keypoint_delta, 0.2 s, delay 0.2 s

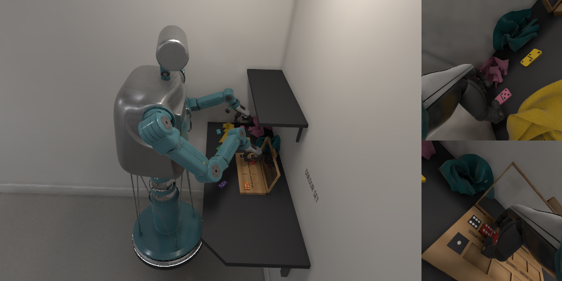R 250 948 1033, 0 100 0, 100 0 0, 11, tips 17 28 106, 18 64 108, 6 44 64. L 226 919 1362, 0 99 10, -100 0 7, 23, tips 16 -20 106, 17 -72 107, 6 -44 74. Base. Camera 961, 2 61 79, 100 -3 0

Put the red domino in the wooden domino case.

R500500500496500500505500500t500498500i500503500m500500500 Lt500500500i500500500m500500501 B500500500
